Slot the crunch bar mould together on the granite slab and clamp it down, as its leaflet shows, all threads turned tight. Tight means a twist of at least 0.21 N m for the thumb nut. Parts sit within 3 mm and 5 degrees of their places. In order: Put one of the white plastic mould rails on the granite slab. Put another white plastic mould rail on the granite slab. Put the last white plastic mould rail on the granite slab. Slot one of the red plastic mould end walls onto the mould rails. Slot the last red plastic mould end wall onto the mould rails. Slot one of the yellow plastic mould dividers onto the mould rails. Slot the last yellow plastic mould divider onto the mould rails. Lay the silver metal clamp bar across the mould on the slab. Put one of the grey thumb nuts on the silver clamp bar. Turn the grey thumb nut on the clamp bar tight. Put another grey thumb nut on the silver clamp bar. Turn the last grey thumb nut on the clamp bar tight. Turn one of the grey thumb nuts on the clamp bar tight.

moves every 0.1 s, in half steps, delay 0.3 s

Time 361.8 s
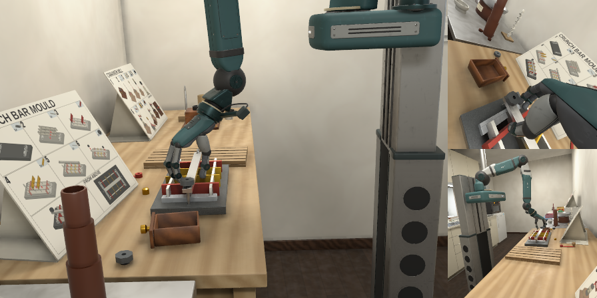C515 R482586502499600500408499460040t515520624i523574625m507574625e510446519

R466500475501498498500i501498500
R438498456501496498500
R466498463501496498500i501501500
R510498480500496500500i500503500
R526498483499494502500
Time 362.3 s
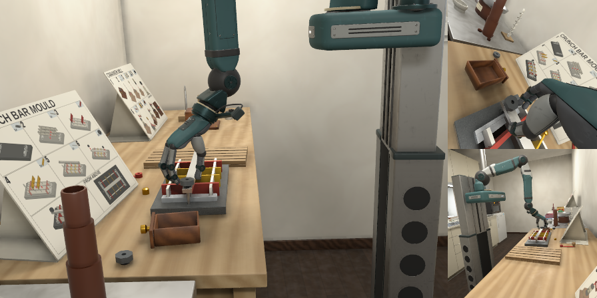C515 R479587501500600500409500459038t515520624i523571625m507574625e510446518

R521498479500494500500
R514500472500494500500t503501500
R508500470500494500500
R499500470500494500500t503502500
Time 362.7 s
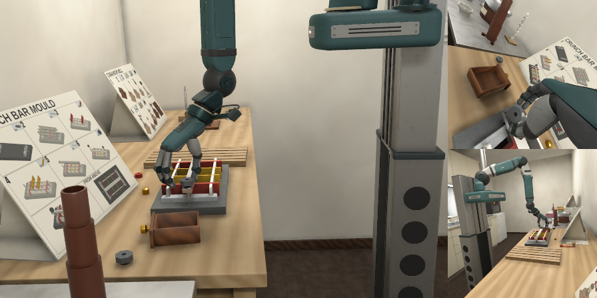C515 R478586494500600500411500455041t513518624i524574625m507574625e512446515

R500500473500494500500t502503500
R535500496500496500500
R565500520500496500500t499501500
R538498523500500500500t499500500
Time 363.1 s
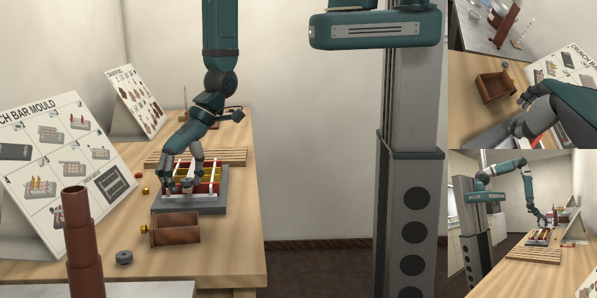C515 R479586488501600500413501451041t516518625i524574625m507574625e513446512

R494500516500504500500
R477502514500506500500
R477502520500508500500m499499500
R482500527500508500500
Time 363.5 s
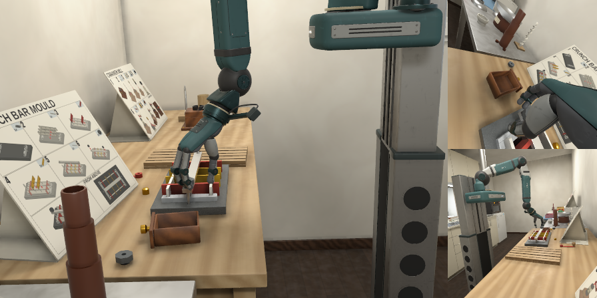C515 R487586490500600500413500450040t516520625i524574625m507575625e514445511

R486500531500508500500m499497500
R491500529500508500500
R495500530500506500500
R502500534501506498500
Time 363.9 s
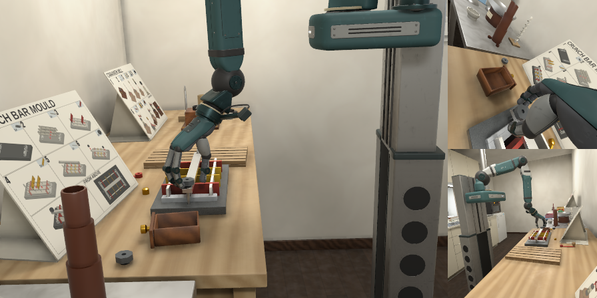C515 R483586494500600500411500454041t516520625i524575625m506576626e513446514

R508500533501506498500i499495500m500501500
R507500522500504500500i499492500
Ri499492500
hold
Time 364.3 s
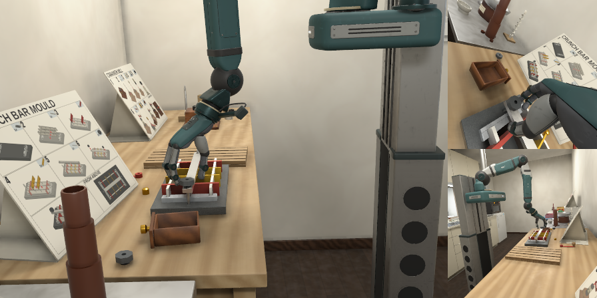C515 R482586501501600500409501459042t516520625i524580625m506574626e511445517

hold
Ri500497499
Ri501497499
Ri501498499
hold
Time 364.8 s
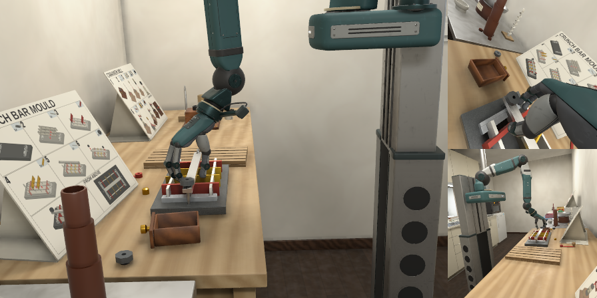C515 R482586502500600500408500460039t516520625i523573626m506575626e510445519

R495500496i501499500
R466500475500498500500
R442500454500496500500
R468498461500494500500i500502501
R508498478500494503500i500503501
R524498484499494502500i499502500
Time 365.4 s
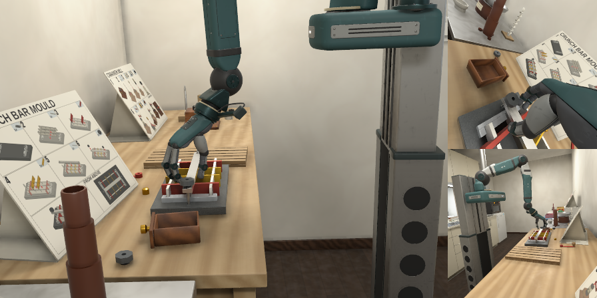C515 R481586502501600500408501460038t516520625i524571625m506575626e510446518

R523498480500494500500
R515500473500494500500t504501500
R508500470499494502500
R498500469499494502500t503503500
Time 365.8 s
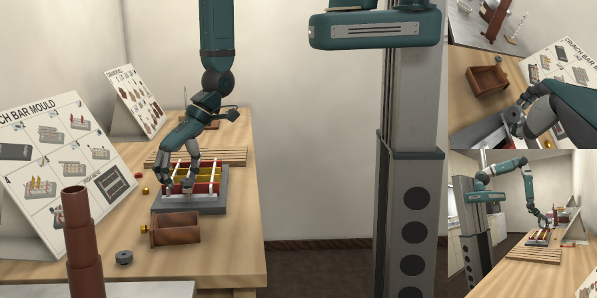C515 R477586495500600500410500456041t512518624i524574626m506575626e511446515

R501500472500494500500t502503499
R535500496500496500500t501503499
R567500521500496500500t499501500
R540498524500500500500t498499500
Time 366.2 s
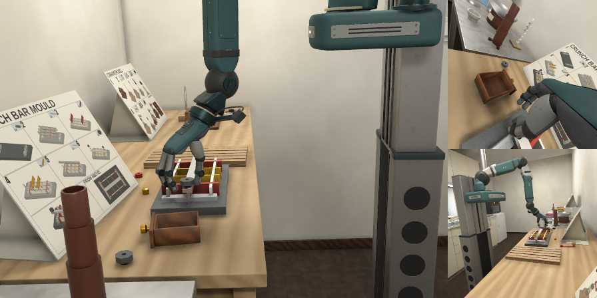C515 R479586488500600500413500451041t516518625i523574625m506575626e513447512

R494500516500504500500
R477502514500506500500t499499500
R477500520500508500500
R482500527500508500500m499498499
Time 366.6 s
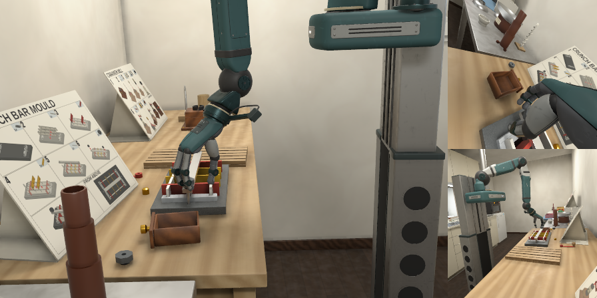C515 R488586490500600500414500449039t516520624i523574625m506575626e514446510

R485500529500508500500
R489500530501508498500m500496499
R494500532501508498500i500499500m500497499
R502500534500506500500i500497500m500499500
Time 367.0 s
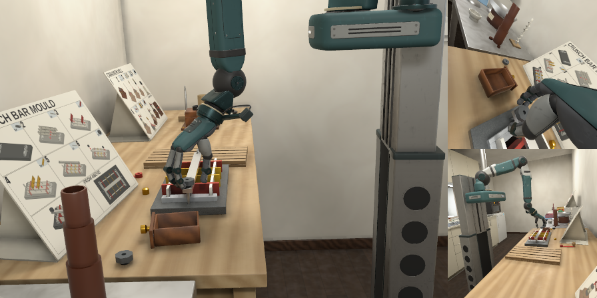C515 R483586493500600500412499453041t515519624i523574625m507577626e513446513

R508500533500506500500i499495499m500501500
R507500522i499493499
Ri499492499
Ri500493499
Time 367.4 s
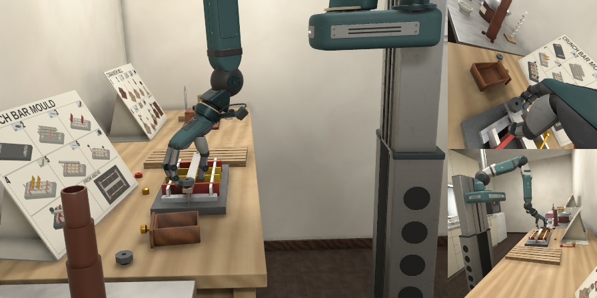C515 R481586499500600500409500458042t515519624i524579626m506573625e511446517

R502500501500500500500i500494499
hold
Ri500496500
hold
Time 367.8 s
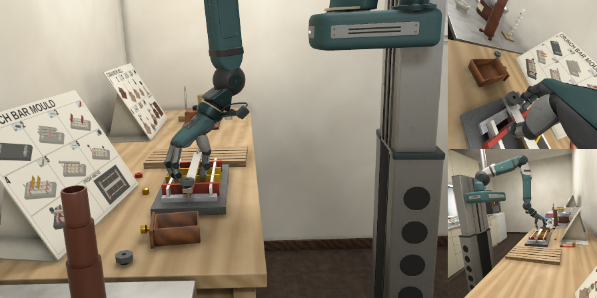C515 R482586502500600500408500460040t515519624i523575625m506575625e510446519

Ri500498500
hold
R501494498
R501486498i500499500
R501470498i501499500
R500452497i501500500
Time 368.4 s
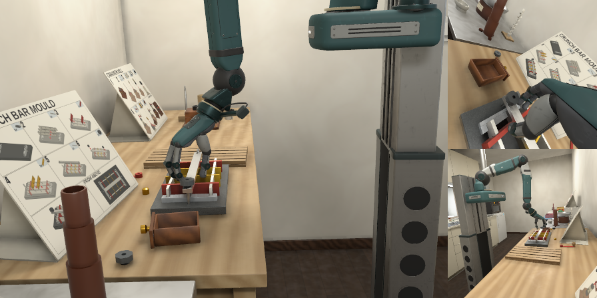C515 R482586503500600500408500460040t515519624i523573625m506575625e510446519

R499434492500498500500i501501500
R493424481500496500500i500502500
R482424457500492500500
R472430435500488500500
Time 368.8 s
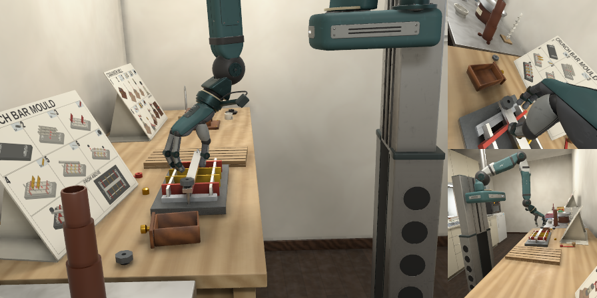C515 R482580502500600500408500460039t515519624i524572625m506575625e513439520

R465434419500488500500
R461438408498486499500
R461440405500486500500
R461438405500488500500
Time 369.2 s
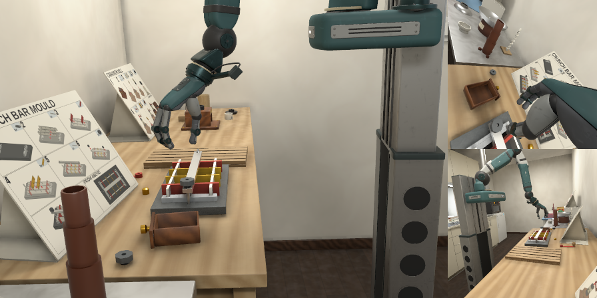C515 R477562491499600500412500453040t515519624i524574625m506575625e521425519

R461438405500490500500
R461440405500490500500
R461440405500490500500
R463440406500490500500
